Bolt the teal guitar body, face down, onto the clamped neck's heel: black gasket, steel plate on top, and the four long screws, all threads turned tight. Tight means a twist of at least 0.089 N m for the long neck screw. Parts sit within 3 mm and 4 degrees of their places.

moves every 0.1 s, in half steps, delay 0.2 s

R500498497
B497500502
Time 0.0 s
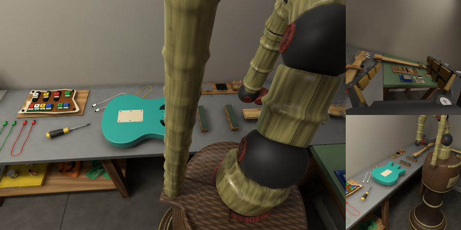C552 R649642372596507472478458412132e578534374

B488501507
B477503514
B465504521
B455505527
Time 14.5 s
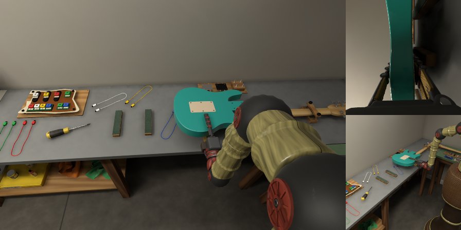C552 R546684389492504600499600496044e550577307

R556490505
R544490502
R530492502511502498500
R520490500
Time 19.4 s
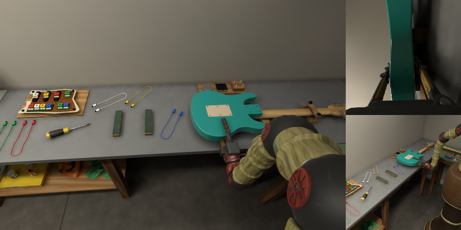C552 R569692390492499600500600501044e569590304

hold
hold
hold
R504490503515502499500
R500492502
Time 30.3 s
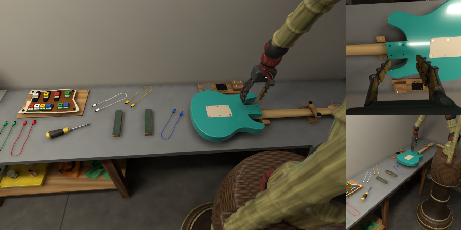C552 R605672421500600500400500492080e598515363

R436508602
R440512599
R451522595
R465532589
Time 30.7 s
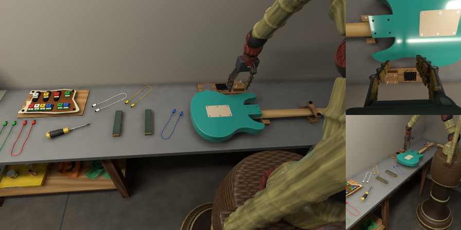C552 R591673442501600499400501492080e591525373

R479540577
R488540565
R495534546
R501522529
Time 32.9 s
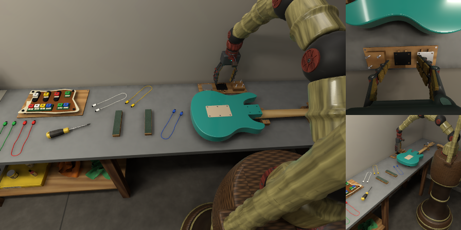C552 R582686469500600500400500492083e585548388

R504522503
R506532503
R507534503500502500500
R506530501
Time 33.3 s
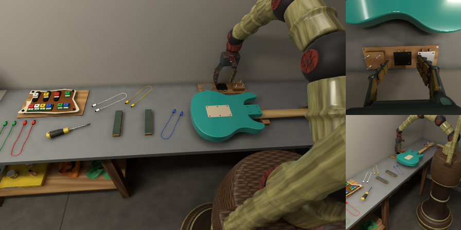C552 R582688469500600500400500492083e586550389

R502526498
R500518498
R501516496
R500508498
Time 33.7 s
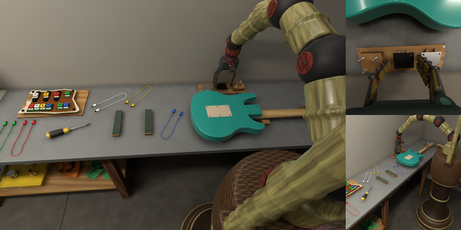C552 R583695470500600500400500493083e586556391

hold
hold
R502496498500500500484
hold
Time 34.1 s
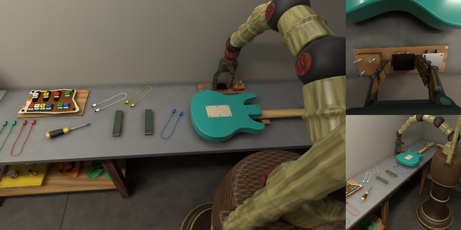C552 R583698470500600500400500492080e586558392

hold
hold
hold
hold
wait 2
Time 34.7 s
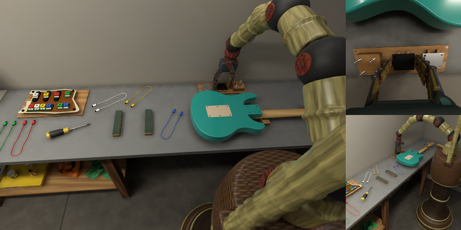C552 R583698470500600500400500492071e586558392

hold
R501496496500500502495
hold
hold
R502496498
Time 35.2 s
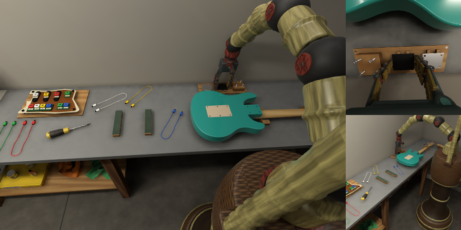C552 R583698470500600500400500492067e586558392

hold
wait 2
R500478498
R500458498
R502432498
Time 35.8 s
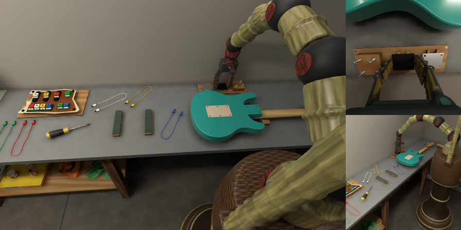C552 R583698470500600500400500492067e586558392

R503422493
R509422487
R515434474
R527452454
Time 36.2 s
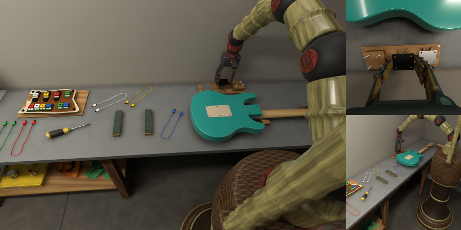C552 R583687470500600501400500492067e586549389

R539468434
R552488412
R557498403500498500500
R559504395
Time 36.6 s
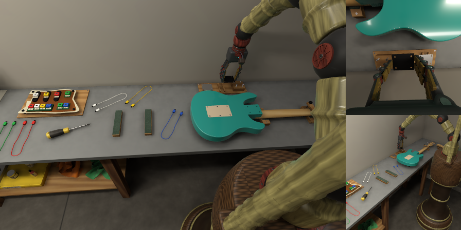C552 R588677461500600501400500492067e589537382

R558502397
R558504397
R556504401
R548504411
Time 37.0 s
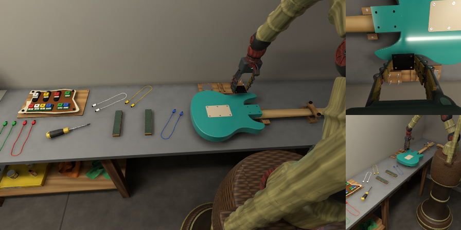C552 R599677443499600501400499492067e596526373

R537504426
R524508439
R513510454
R507510463
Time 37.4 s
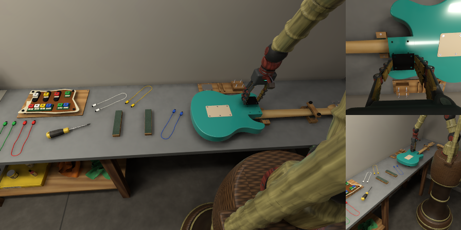C552 R610679422499600501400499491067e602521366

R504506468
R502502480
hold
hold
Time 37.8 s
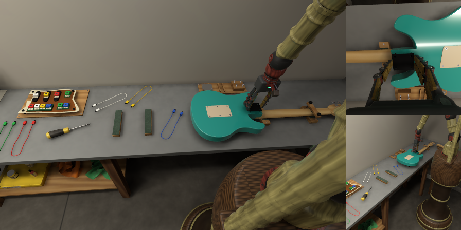C552 R613681414500600501400500492067e604520364

hold
hold
hold
hold
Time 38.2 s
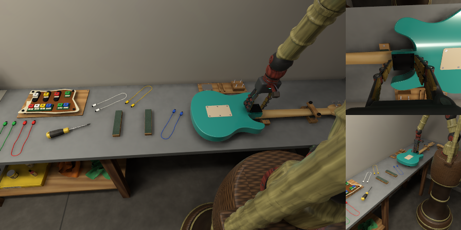C552 R613682413500600500400500492067e604520364

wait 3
R498498498
hold
R498498498
hold
hold
R498498500
R498502500
R500504498
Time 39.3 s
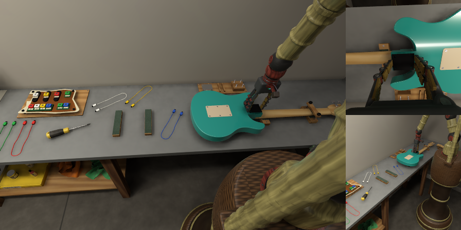C552 R612682413500600500400500492067e604520364

R500506498
hold
hold
hold
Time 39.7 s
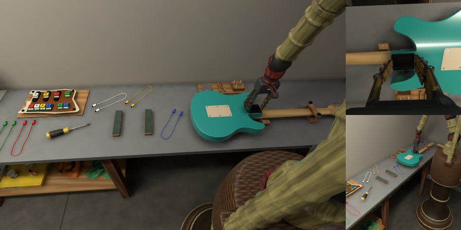C552 R612683413500600500400500491067e604521365

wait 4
R501498496
R501496494
hold
R500496498500500500510
R500496498
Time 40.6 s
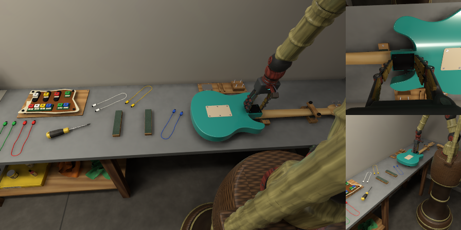C552 R612683413500600500400500491067e604521365

hold
hold
hold
hold
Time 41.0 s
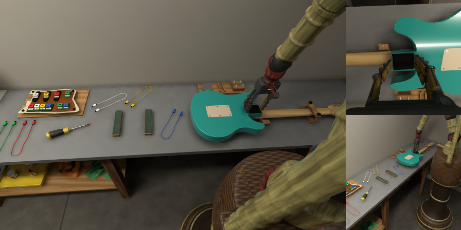C552 R612683412500600500400500491073e604521365

R500494498
R500484502
R499472506500500500507
R498458508
R498450508500500500509
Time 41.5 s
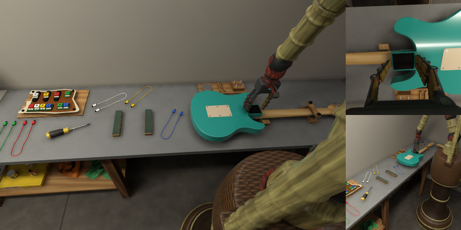C552 R613682413500600500400500491077e604520364

R498456508
R499468504
R500484502
R500494500
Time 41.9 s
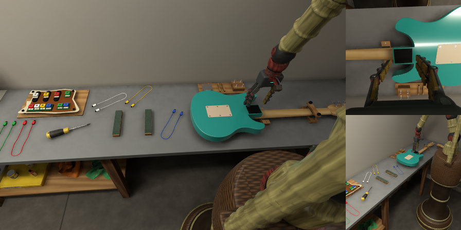C552 R612674414500600500400500491078e603515360

hold
hold
hold
hold
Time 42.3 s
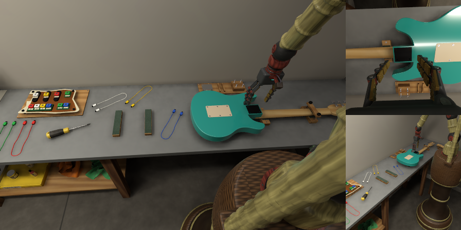C552 R612671415500600500400500491086e603514360

hold
R484498509
R467498522500500500497
R445500540
R427500553500500500496
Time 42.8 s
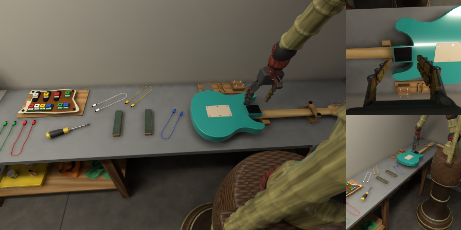C552 R611671416500600500400500491086e602514360

R410500566
R401502571502498500497
R398502574
R400502574
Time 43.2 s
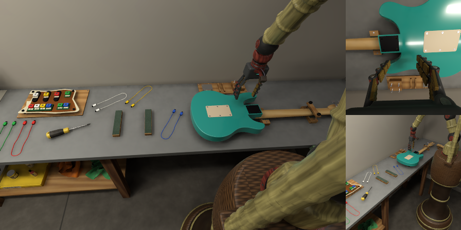C552 R597672427500600500400500492082e594518366

R402502575
R408508576500500502497
R424518577
R444530577
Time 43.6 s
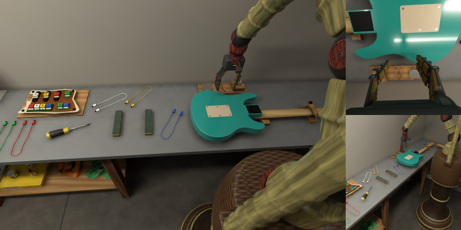C552 R577673441501600500400501491081e581526373

R466538573
R483540566
R494534550
R500522533
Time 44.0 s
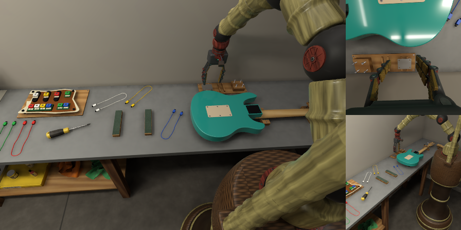C552 R561679460501600499400501491078e574541383

R501508515504500501500
hold
hold
hold
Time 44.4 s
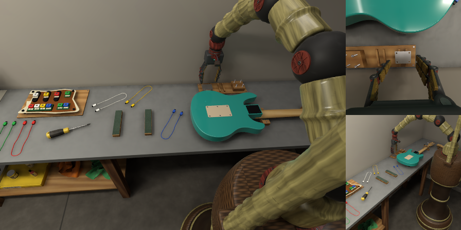C552 R560685468500600499400500491078e573550387

hold
hold
hold
hold
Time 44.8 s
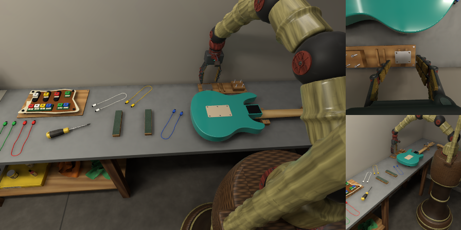C552 R560685468500600500400500491078e573550387

hold
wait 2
R505496497
hold
hold
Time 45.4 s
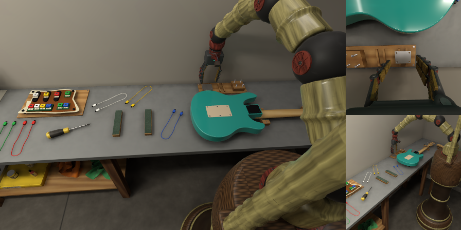C552 R560685468500600500400500491078e573549387

hold
R502508498
R502522498500502500497
R505534497
R504536499
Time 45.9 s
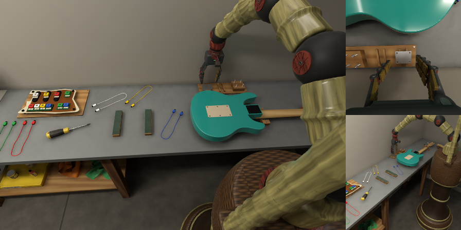C552 R560686468500600500400500491078e573550387

R504530499
R503524496
R503518496
R501516496
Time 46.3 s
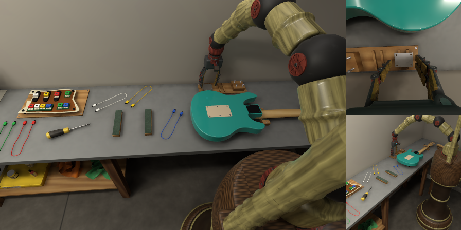C552 R560694469500600500400500492075e573556389

R500510498
hold
hold
R502494498500500500485
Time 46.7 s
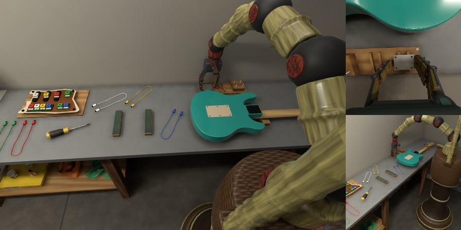C552 R560698468500600500400500492075e573559390

hold
hold
hold
hold
hold
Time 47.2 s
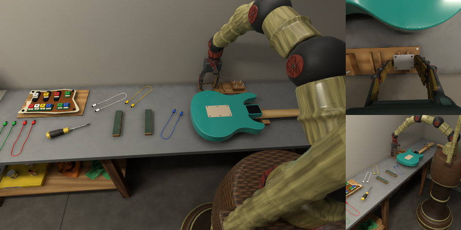C552 R560698468500600500400500492075e573559390

hold
hold
hold
R503496496502500500495
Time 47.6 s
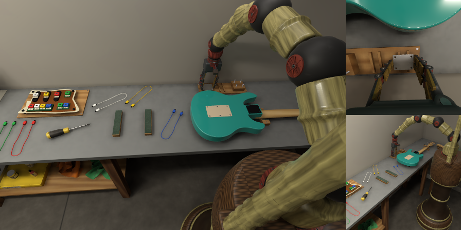C552 R560698469500600500400500492064e573559390

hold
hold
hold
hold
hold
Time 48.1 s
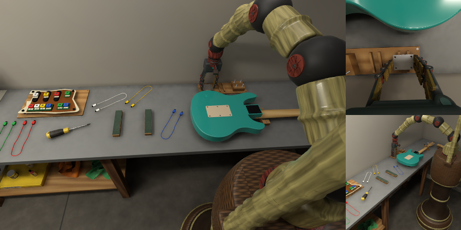C552 R560698468500600500400500492063e573558390

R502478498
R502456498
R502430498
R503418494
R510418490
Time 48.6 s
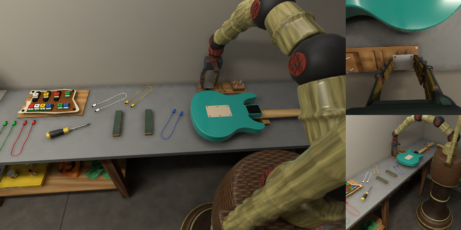C552 R561693468500600501400500492064e573555389

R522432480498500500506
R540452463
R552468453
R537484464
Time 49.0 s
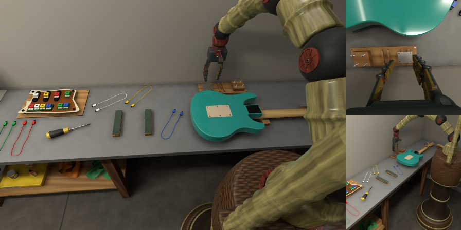C552 R562679466500600501400500492059e575543384

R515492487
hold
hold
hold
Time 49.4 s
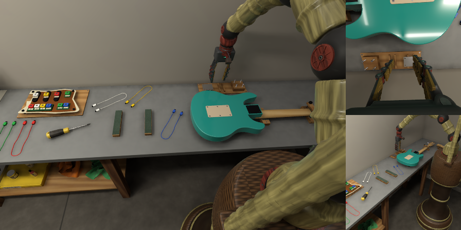C552 R570674460500600501400500492060e579536381

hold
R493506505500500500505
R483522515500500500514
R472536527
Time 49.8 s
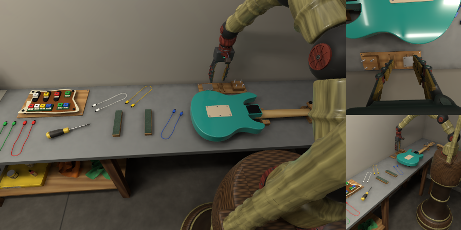C552 R569675460501600500400501492060e579536381

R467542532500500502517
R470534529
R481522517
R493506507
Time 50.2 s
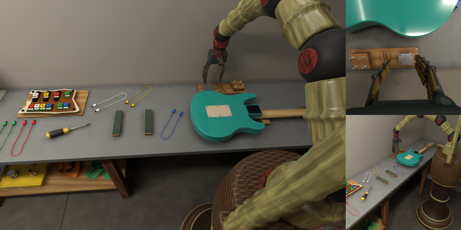C552 R563683467500600499400500492077e575546386

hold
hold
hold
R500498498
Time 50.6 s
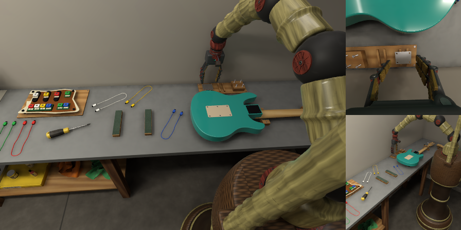C552 R561685468500600500400500492078e574550387

hold
hold
hold
hold
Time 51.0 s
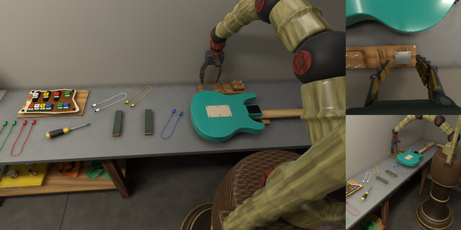C552 R561686468500600500400500492078e574550387

R502508498
R502522498500498500497
R502536498
R502536500502500500500
R502530500
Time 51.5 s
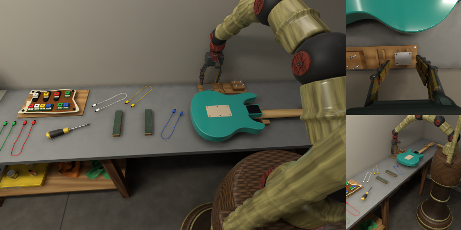C552 R561689468500600499400500491078e574552388

R502524498
R503520496
R503516496
R502508498
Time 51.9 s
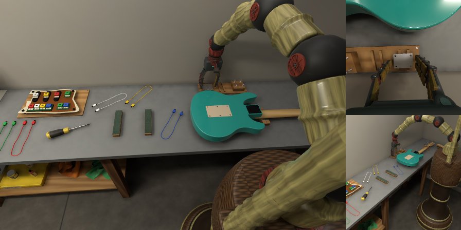C552 R561696469500600500400500491075e573557390

hold
R500496498
R501496496500500500485
hold
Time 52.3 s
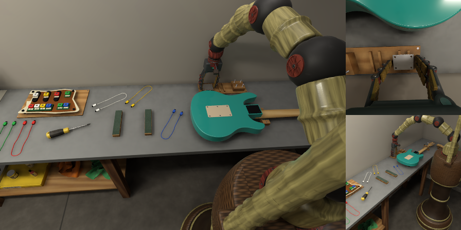C552 R561698469500600500400500491075e573559390

hold
R502496498
hold
hold
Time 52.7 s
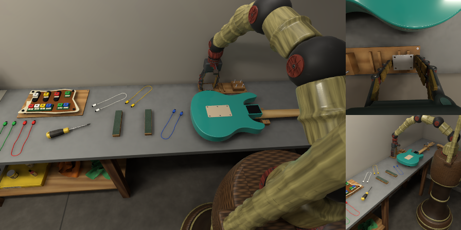C552 R561698469500600500400500491073e573559390

hold
hold
R502496498500500500495
hold
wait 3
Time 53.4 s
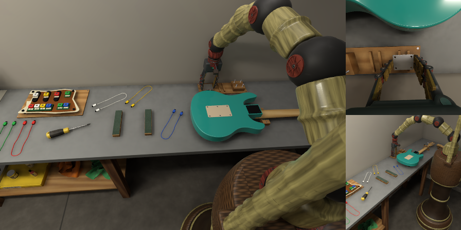C552 R561698469500600500400500491063e573559390

hold
R503478496
R503456496
R502430498
R503418494
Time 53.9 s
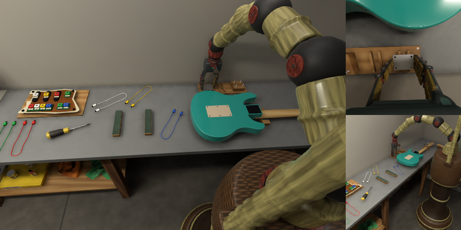C552 R561697469500600500400500491063e573558390

R510418490
R522430482
R540450463
R557466446
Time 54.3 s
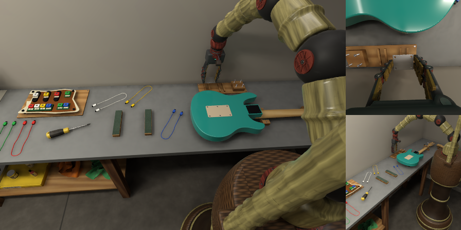C552 R561682468500600501400500491063e574547386

R572484430
R582494422
R588502415
R588502415
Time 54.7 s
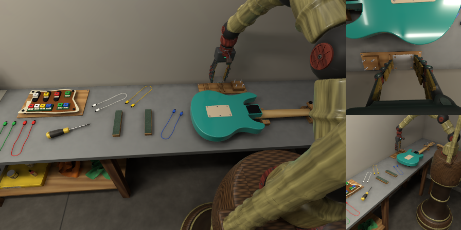C552 R570675460500600501400500491063e581535380

R588502415
R587502417
R585502417
R583502418
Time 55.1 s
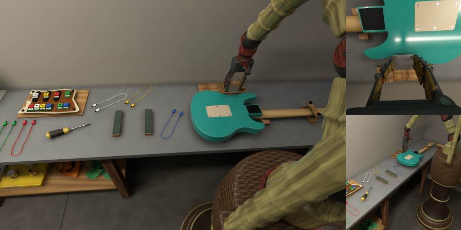C552 R588676443500600501400500491063e591526372

R569504428
R553506439
R532506451
R518508459
